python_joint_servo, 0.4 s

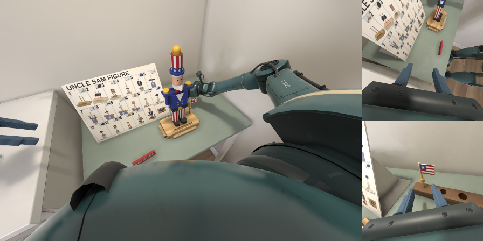R joints 75 49 -121 59 -126 -28 39, 654 -351 94, 81 46 -36, 50 -87 1, 42. L joints 115 67 -117 102 -53 63 -57, 461 250 283, 10 -56 -82, -99 -16 -1, 51. Torso joints 394. Base. Head -29 52. Camera 96 -36 575, 54 -30 -78, -48 -88 0
right.servo_j([1.307, 0.859, -2.112, 1.022, -2.203, -0.489, 0.674])
right.gripper.move(0.042)
left.servo_j([2.009, 1.175, -2.035, 1.781, -0.931, 1.103, -0.986])
left.gripper.move(0.051)
torso.move(0.394)
base.move(0.000, 0.000, 0.000)
head.move(-0.500, 0.901)

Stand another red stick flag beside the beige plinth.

right.servo_j([1.294, 0.814, -2.114, 0.964, -2.200, -0.495, 0.695])
left.servo_j([2.008, 1.175, -2.035, 1.780, -0.931, 1.103, -0.987])
